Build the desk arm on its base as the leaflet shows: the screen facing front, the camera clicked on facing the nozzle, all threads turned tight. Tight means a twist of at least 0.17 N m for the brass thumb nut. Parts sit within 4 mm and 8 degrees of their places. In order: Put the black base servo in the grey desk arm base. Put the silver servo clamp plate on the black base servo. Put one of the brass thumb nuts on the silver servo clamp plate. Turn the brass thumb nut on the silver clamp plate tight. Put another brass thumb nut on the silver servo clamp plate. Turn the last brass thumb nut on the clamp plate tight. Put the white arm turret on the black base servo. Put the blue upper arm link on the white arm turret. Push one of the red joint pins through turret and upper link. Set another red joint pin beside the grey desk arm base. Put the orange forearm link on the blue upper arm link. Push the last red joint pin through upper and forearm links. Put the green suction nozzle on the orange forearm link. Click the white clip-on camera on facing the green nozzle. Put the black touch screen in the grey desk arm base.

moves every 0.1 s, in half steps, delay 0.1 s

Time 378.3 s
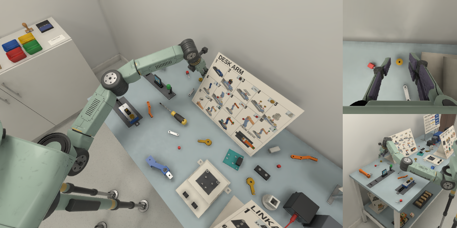C560 R535674423535588532568500427046e430636372

R503558506500500502500
R503556506
R505548505
R505540505
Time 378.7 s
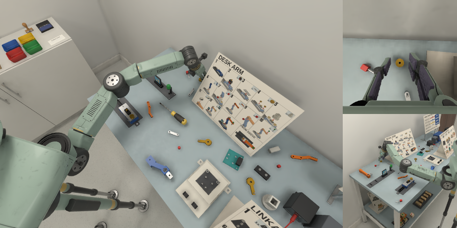C560 R535685424534588532568501427046e430641373

R505524503
hold
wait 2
R500500500500500500460
R500500500500500500460
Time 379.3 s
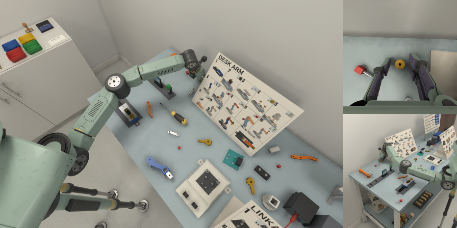C560 R536690425534588532568501427046e431643373

R500500500500500500460
R500500500500500500460
R500500500500500500465
hold
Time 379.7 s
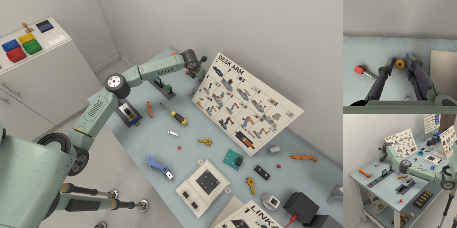C560 R536689425534588532568500427026e431643373

hold
hold
R500496500
R500478500
